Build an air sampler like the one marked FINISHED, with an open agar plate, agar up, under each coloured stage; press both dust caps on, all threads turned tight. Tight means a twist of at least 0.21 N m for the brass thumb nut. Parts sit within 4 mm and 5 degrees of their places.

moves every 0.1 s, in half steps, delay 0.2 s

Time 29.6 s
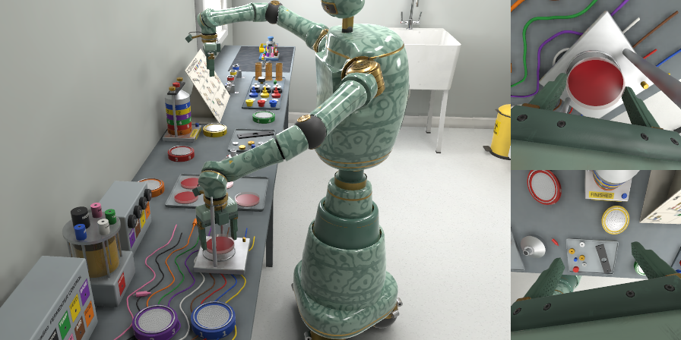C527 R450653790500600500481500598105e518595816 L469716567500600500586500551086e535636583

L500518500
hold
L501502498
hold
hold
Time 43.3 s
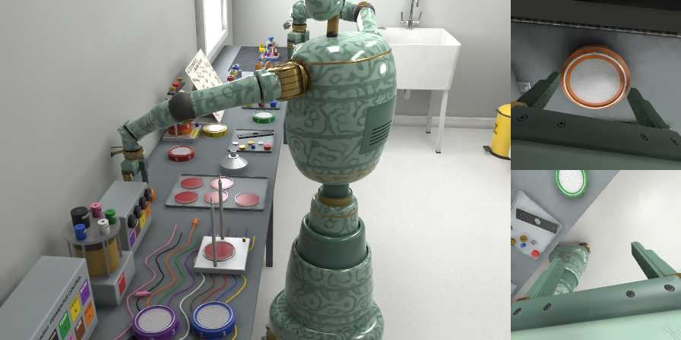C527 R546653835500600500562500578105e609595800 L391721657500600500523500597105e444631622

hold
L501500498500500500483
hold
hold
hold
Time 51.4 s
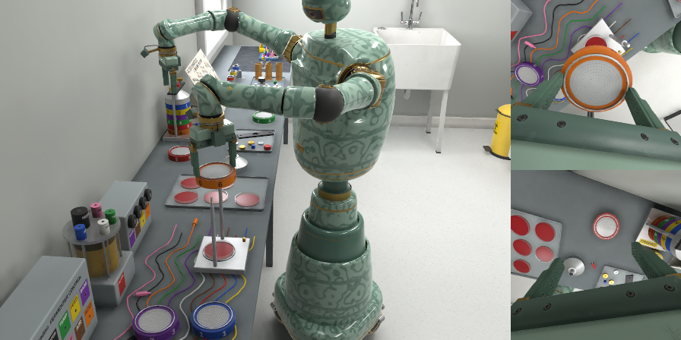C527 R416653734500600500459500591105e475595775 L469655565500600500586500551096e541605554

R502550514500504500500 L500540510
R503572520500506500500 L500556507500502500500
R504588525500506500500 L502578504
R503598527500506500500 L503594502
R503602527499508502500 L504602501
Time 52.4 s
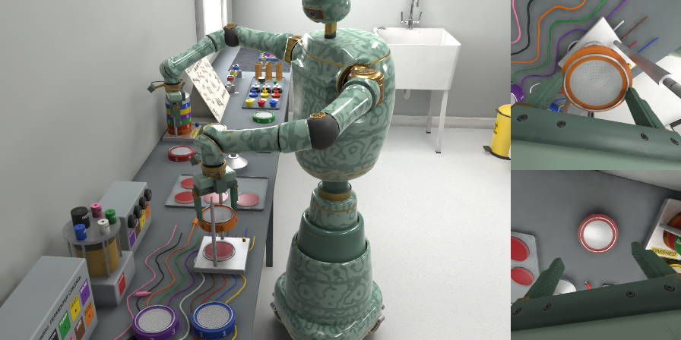C527 R417694744501600500468500595105e475611779 L469693567500600500586500550096e539624554

R502560504 L502560501e492528511
R502536501500502500500 L503534500e495512506
R502516501 L503514500e499502502
hold
hold
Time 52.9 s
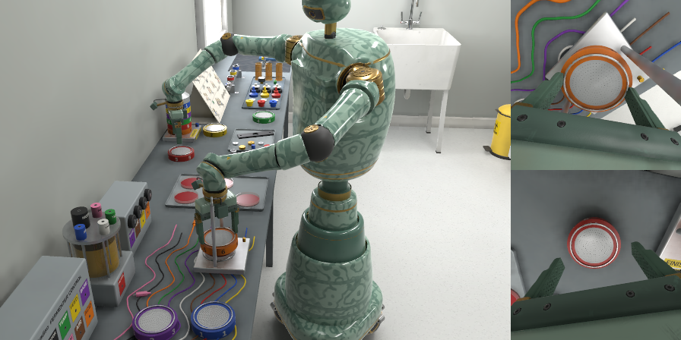C527 R417711745500600500471500596105e472619776 L469711567500600500586500550096e537633557

L500496500
hold
hold
hold
R502496501
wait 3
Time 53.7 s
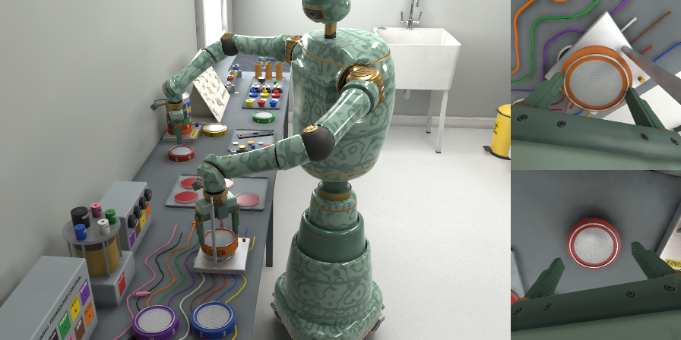C527 R417711746500600500471500596105e472620776 L469711567500600500586500550096e537633557

R504510498 L498506499
R507520498 L497514498
R510536497 L498518499
R512544497 L500516500
R511542498 L500514500
R507534500 L500512500
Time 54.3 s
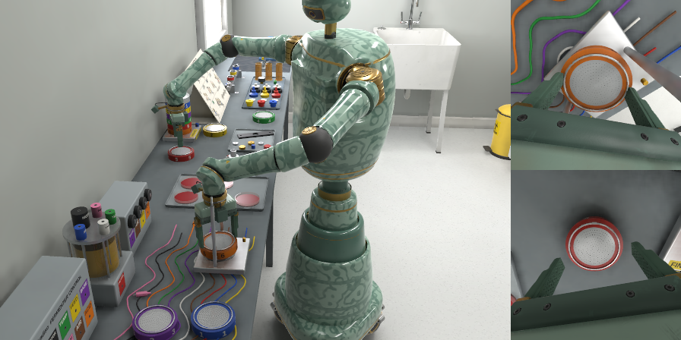C527 R418715745500600500471500596105e472622775 L468714566500600500586500550096e536635558

R503526500
R501518498
R501510498
hold
hold
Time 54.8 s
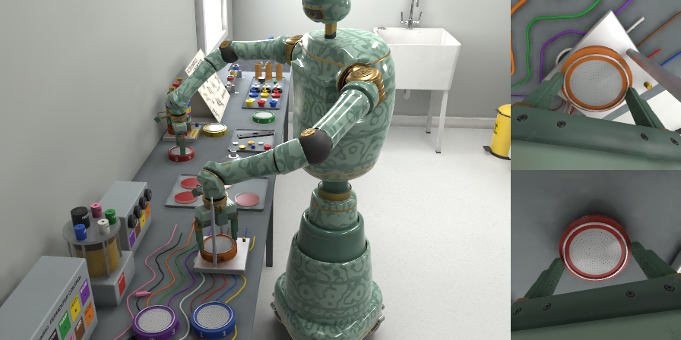C527 R420724745500600500471500596105e471627773 L468716566499600499586501551096e536636559

R500500500500502500483
hold
hold
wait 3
L502498501
L502498501501500498510
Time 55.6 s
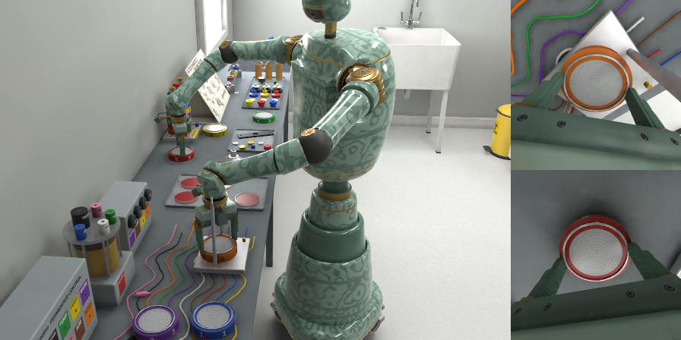C527 R420724745500600500472500596097e471627773 L468716566499600499586501550096e536636559

L500498500501500498508
hold
hold
R502498501 L502496501
R502486501 L502486501
R501470498e502476507 L500470500
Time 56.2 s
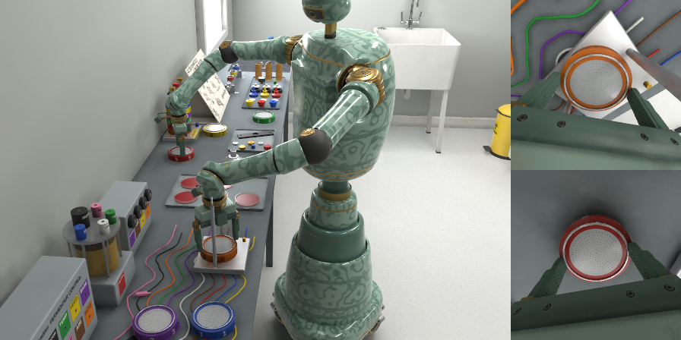C527 R420724745500600500472500596097e471627773 L468716566500600500586500550104e536636559

R503444492500498500500e509472519 L500442500
R505420486e514468525 L501414498
R507406473500496500500 L503398500
R510402455 L500388500
R514408443498496499500 L501386498
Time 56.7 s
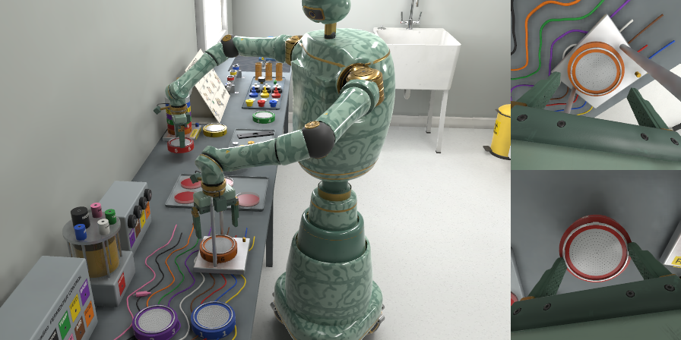C527 R420711743500600501471499596097e473621777 L468702566500600500586500550104e537630556

R513414435498494499500 L500384497
R516428425 L500386500
R520442415500496500500 L501392506500500500496
R522446409500494500500e478468456 L506414522
R523448405498494499500e476464448 L512440544
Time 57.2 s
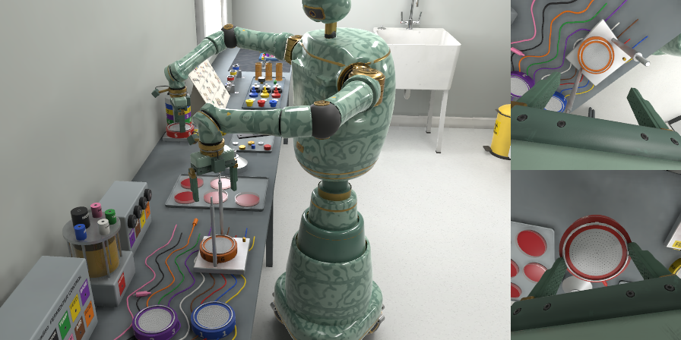C527 R424690726500600500467500595097e473611776 L468671566500600500586500550104e540616553

R523448405498496499500 L520468574
R521448404500496500500 L525486598
R523448405500494500500 L530498608500498500500e486476512
R523446405498494499500 L531504610
R523448405498496499500 L531514607
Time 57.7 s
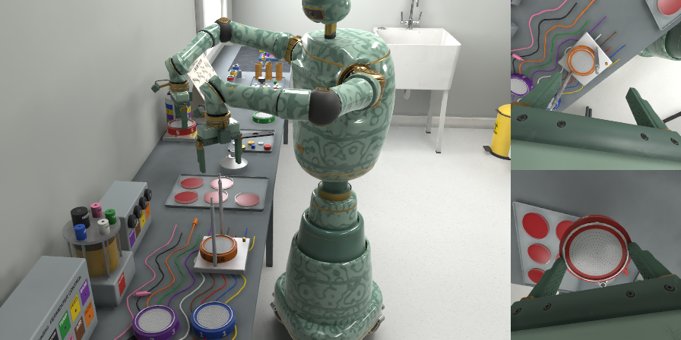C527 R429676701500600501463499593097e467602762 L473660584500600500586500550100e540607554

R521448404500496500500 L529526606
R523448405500494500500 L527542602
R521448407 L526556596
R519452413499496502500 L524566589500498500500
R520458423499496502500 L523572584
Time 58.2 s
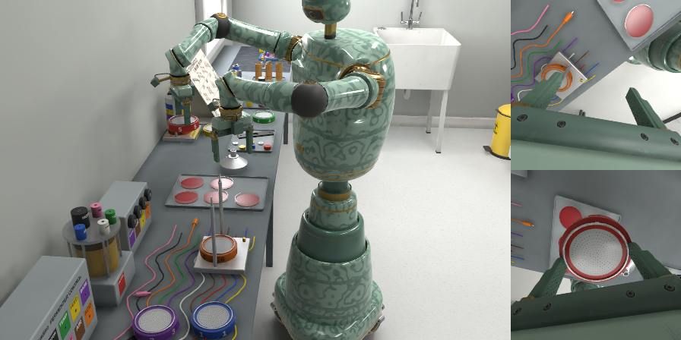C527 R435663676500600501459500591097e464595742 L480667612500600500586500551100e532605560

R513470445498496499500 L522574581502500501500
R509480467 L522574581
R503490485 L521574583
L522576581
L518572570
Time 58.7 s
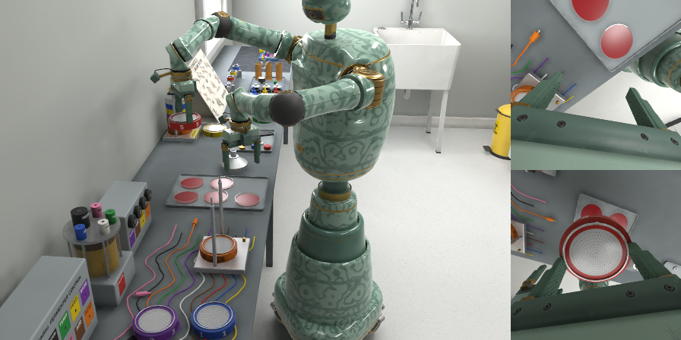C527 R439655660501600500456500590097e466591727 L486687635500600500586500552100e519614571

R502498501 L515568553
L509572532
L505572511
L502558501
L501538498
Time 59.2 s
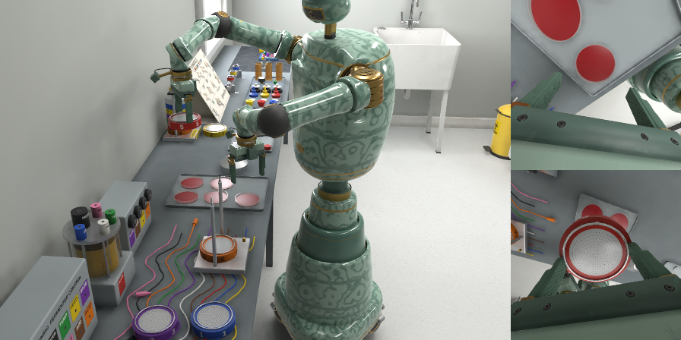C527 R439655660500600500457500590097e466591726 L489707649501600500586499552100e511628584

L502518501
hold
hold
hold
L497514500
L496530502
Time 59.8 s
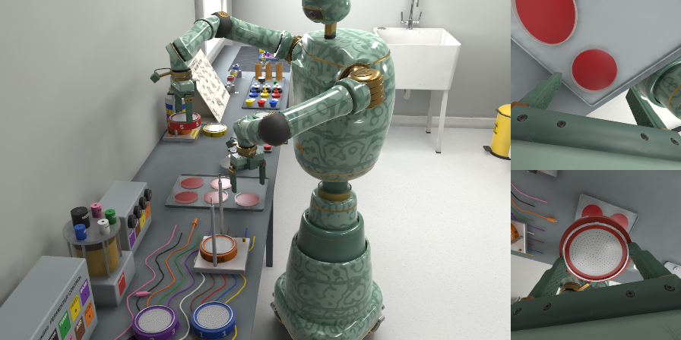C527 R439655660500600500457500590097e466591727 L489714649500600500586500552100e512634585

L498538503
L498540503
L497534500500498503500
L500526500
L503514500500500500500
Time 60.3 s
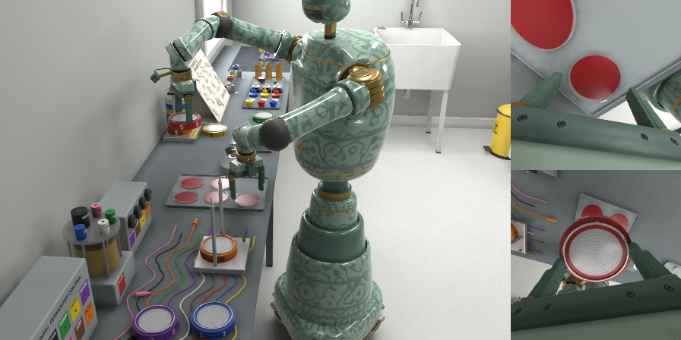C527 R438655660500600500457500590097e466591727 L488722650501600500585499552100e512640587

hold
L500498500
L500498500500500500483
hold
hold
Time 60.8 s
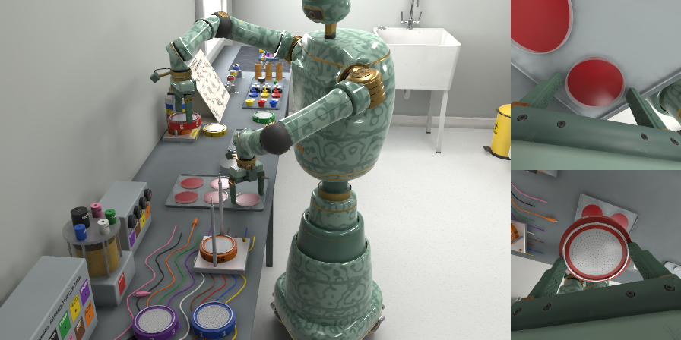C527 R439655660500600500457500590097e466591727 L488726650500600500585500552100e513642588

hold
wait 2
L500486500
L500468500
L499442494
L498422486
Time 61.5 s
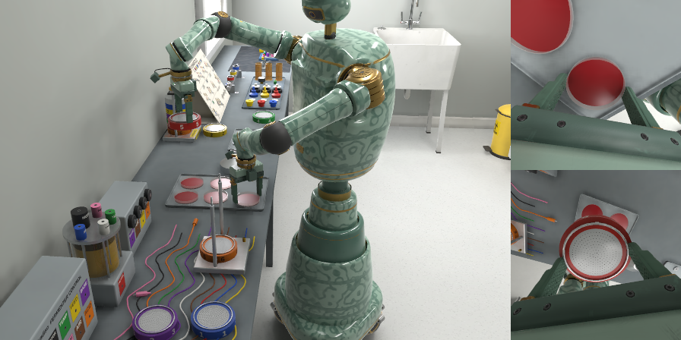C527 R439655660500600500457500590097e466591727 L488725650500600500585500552086e513642587

L494410471
L490406456
L488408442
L486410435
L484414431
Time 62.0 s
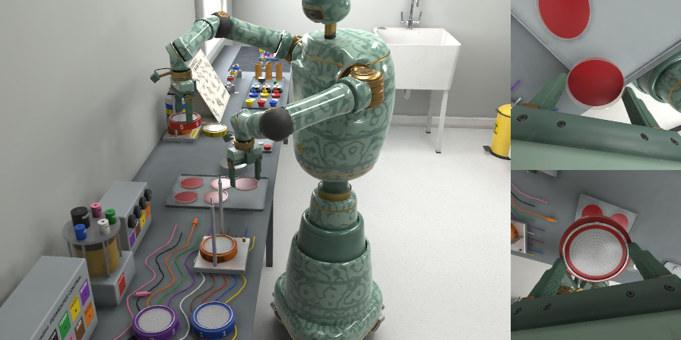C527 R438655660500600500457500590097e466591727 L487704644500600500585500552086e513627580

L484414431
L484416431
L484414431
L482416427
L481422424
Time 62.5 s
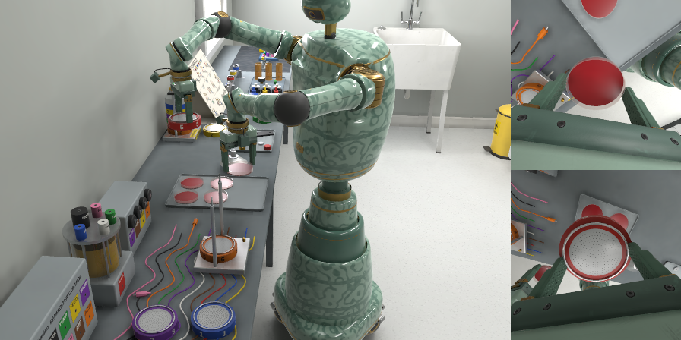C527 R439655660500600500457500590097e466591727 L482681626499600501586500552086e523612567

L482432417
L479444410
L478462402500502497500
L476476398
L475488395
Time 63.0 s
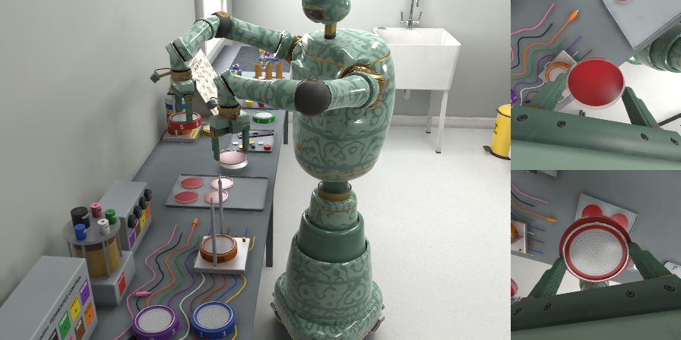C527 R439655660500600500457500590097e466591727 L477662604499600500586500552086e534603558

L475496395
L476500401
L479500413499500502500
L485500437
L491500461
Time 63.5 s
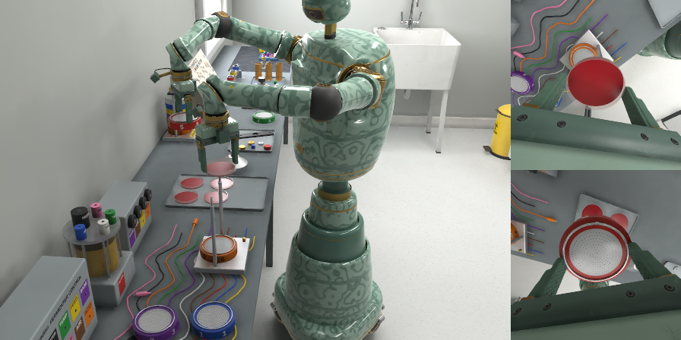C527 R439655660500600500457500590097e466591727 L471659576500600501586499551086e540605554

L496500485
hold
L500500500
hold
L502500501
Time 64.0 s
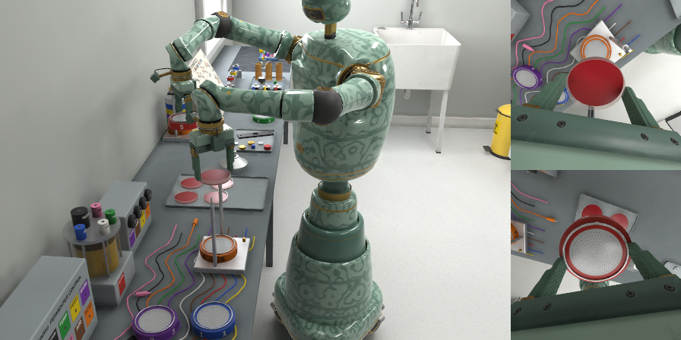C527 R439655660500600500457500590097e466591727 L468659566500600500586500551086e540607554

L502508504
L502520504
L502536504
L503552502
L503572502
L502588501
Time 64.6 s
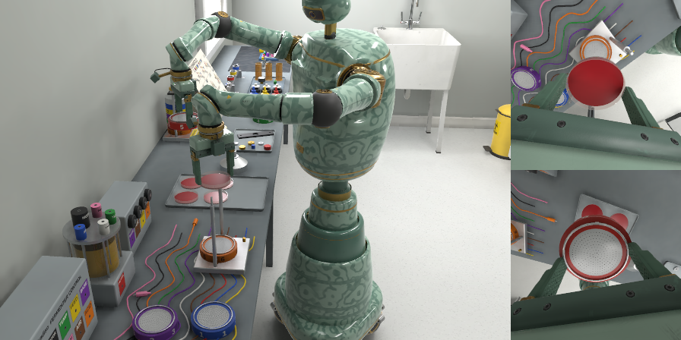C527 R439655660500600500457500590097e466591727 L468663567500600500586500551086e540609554

L502596501
L502598501500502500500
L503598502
L503598502
L502588501
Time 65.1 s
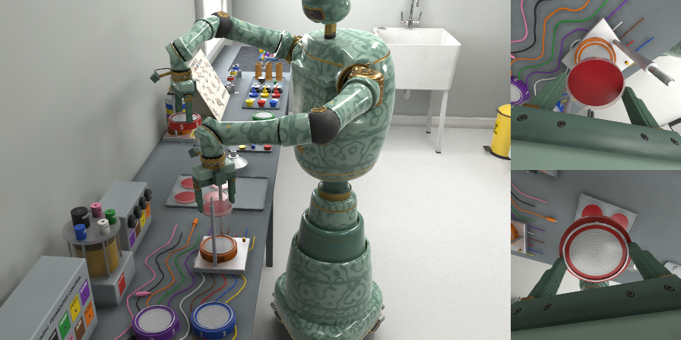C527 R439655660500600500457500590097e466591727 L468687567500600500586500550086e539621554

L502576501
L502552501
L502532501
L502512501
hold
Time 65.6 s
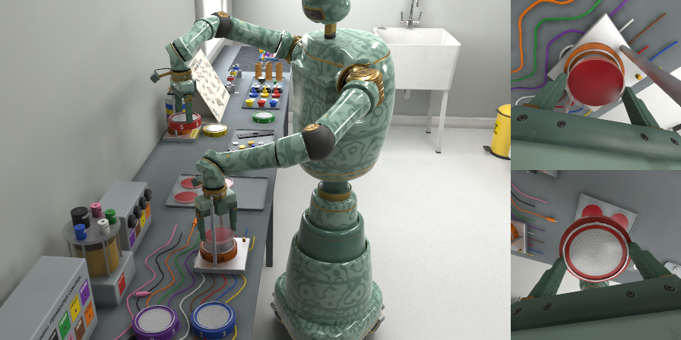C527 R438655660500600500457500590097e466591727 L469709567500600500586500550086e537633557

hold
L498508499
L498516496
L498518499
L500514500
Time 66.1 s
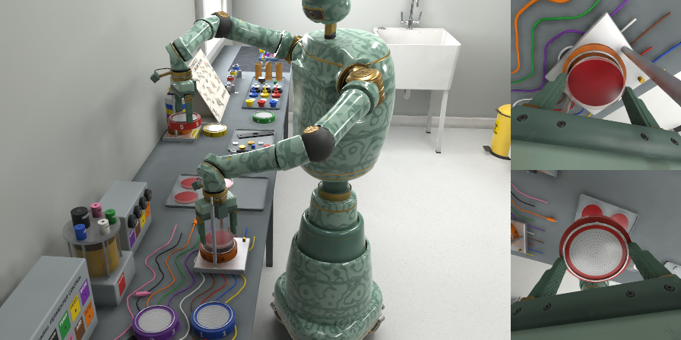C527 R439655660500600500457500590097e466591727 L468711567500600500586500550086e537634557

L502508501
hold
hold
L503500500500500500511
hold
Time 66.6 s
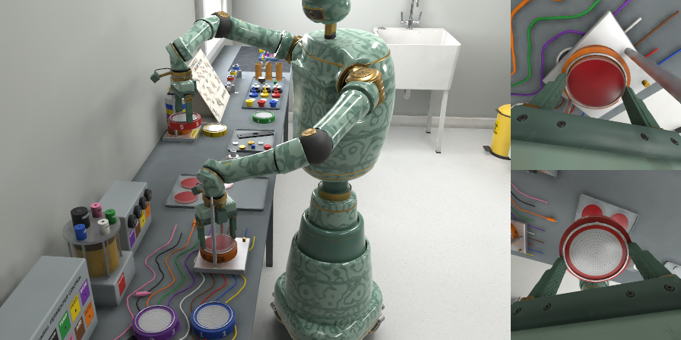C527 R439655660500600500457500590097e466591727 L468715566500600500586500550086e536636558

L500500500
hold
L502492501
L502480501
L500458500
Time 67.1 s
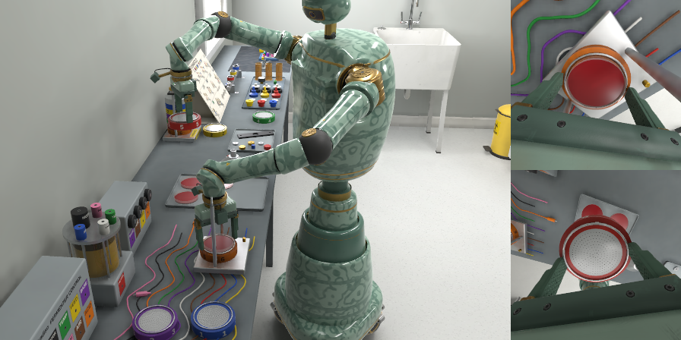C527 R439655660500600500457500590097e466591727 L468715566500600500586500550097e536636558

L500432500e507460488
L500410500e508448486
L500398500e508446486
L501392498
L501390498
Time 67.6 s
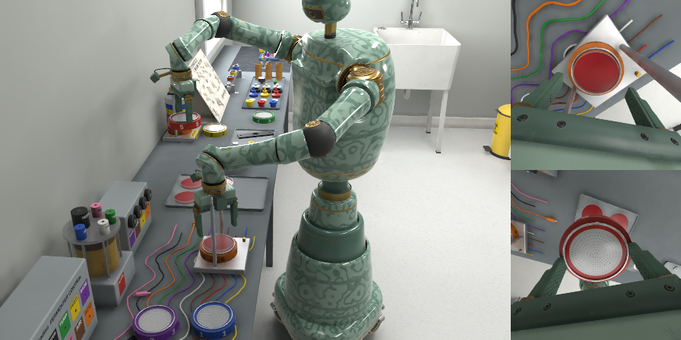C527 R438655660500600500457500590097e466590726 L468701566499600500586501550097e538628555

L500388500
L502390501
L499402512500494500504
L495422526500484500500
L489450552498468499500
